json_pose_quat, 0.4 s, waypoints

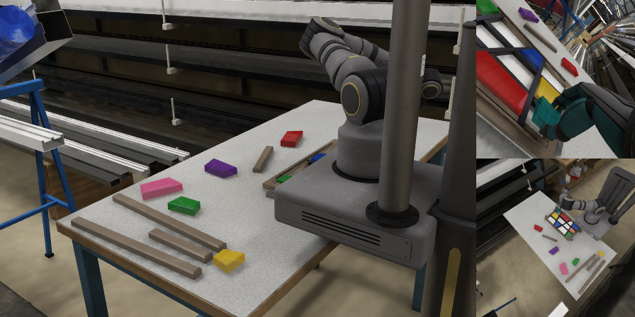R 174 -344 56, 0 0 -100, 100 -2 0, 30, tips 13 17 104, 17 60 105, 3 60 105. Base. Camera -332 886 575, 59 -70 -39, -77 -63 -4
{"arm": {"position": [0.174, -0.344, 0.056], "rotation": [0.002, 0.715, 0.699, 0.000], "gripper": 0.030, "thumb": [0.013, 0.017, 0.104], "index": [0.017, 0.060, 0.105], "middle": [0.003, 0.060, 0.105]}, "base": [0.000, 0.000, 0.000]}

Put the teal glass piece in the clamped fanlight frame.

{"arm": {"position": [0.175, -0.343, 0.053], "rotation": [0.002, 0.712, 0.702, 0.000], "gripper": 0.016, "thumb": [0.014, 0.030, 0.102], "index": [0.017, 0.050, 0.103], "middle": [0.003, 0.055, 0.104]}}
